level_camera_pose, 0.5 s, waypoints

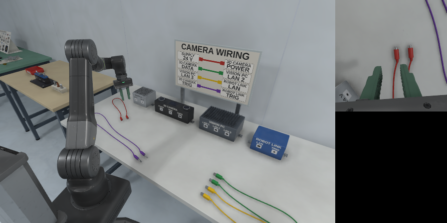R -278 582 1066, 9 98 -19, -91 0 -42, 28. Base. Camera 727, -1 54 84, 100 2 0
R430645517509598481409500458028 B500500500

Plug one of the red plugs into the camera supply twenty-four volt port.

R426653522508598481407500464028
